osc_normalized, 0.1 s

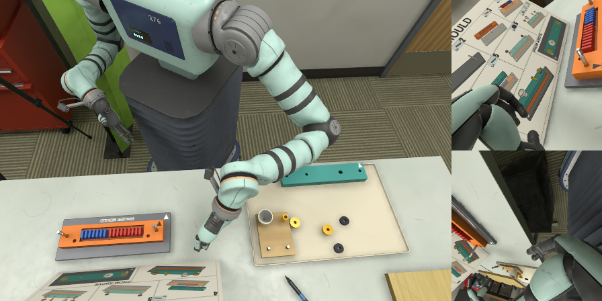R 307 -18 134, 43 87 25, -21 36 -91, 81, tips 13 -10 103, 18 89 104, 3 90 105. L 429 351 102, 0 -1 -100, -100 9 0, 13, tips 14 -20 90, 14 -56 91, 5 -36 62. Base. Camera 550 440 792, -45 -21 -87, -47 88 3

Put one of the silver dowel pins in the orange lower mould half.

[0.000, 0.002, 0.000, 0.000, 0.000, 0.000, -1.00, 0.000, 0.000, 0.000, 0.000, 0.000, 0.000, 0.000, 0.000, 0.000, -0.064, 0.137, -0.010, 0.000, 0.000, -0.086, 0.70, 0.000, -0.013, 0.006, 0.000, 0.000, 0.000, 0.000, 0.006, 0.002, 0.000, 0.000, 0.000]
